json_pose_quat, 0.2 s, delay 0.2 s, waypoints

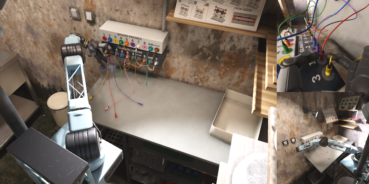R 800 418 239, 38 -84 -39, -6 40 -92, 22, tips 0 -23 158, 30 125 157, 0 23 160, -30 125 157. Base. Camera -249 -486 1239, 59 37 -72, 52 -85 -2
{"arm": {"position": [0.800, 0.418, 0.239], "rotation": [0.146, -0.132, 0.823, -0.533], "gripper": 0.022, "thumb": [0.000, -0.023, 0.158], "index": [0.030, 0.125, 0.157], "middle": [0.000, 0.023, 0.160], "ring": [-0.030, 0.125, 0.157]}, "base": [0.000, 0.000, 0.000]}

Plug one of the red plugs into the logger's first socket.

{"arm": {"position": [0.791, 0.415, 0.238], "rotation": [0.177, -0.155, 0.817, -0.527], "gripper": 0.020, "middle": [0.000, 0.021, 0.160], "ring": [-0.030, 0.124, 0.157]}, "base": [0.000, 0.000, -0.001]}
